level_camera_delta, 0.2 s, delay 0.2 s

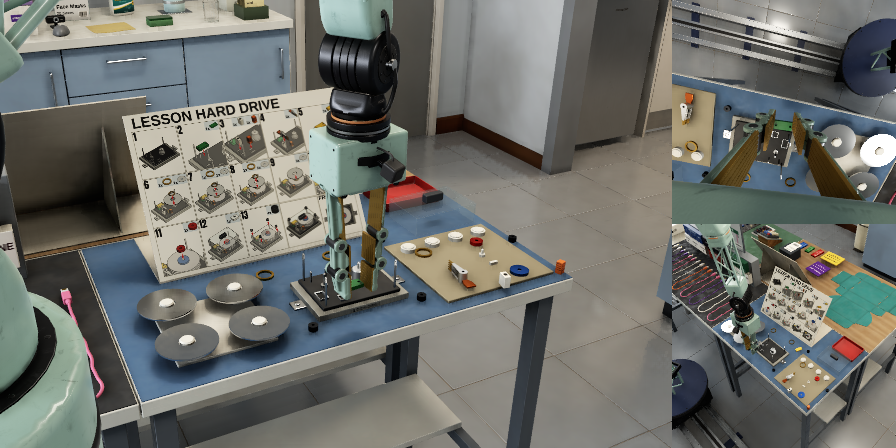R 34 576 986, 0 100 1, -85 1 -52, 35. Base. Camera 665, 0 44 90, 100 0 0

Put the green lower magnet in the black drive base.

R459485579499507500488 B500500500
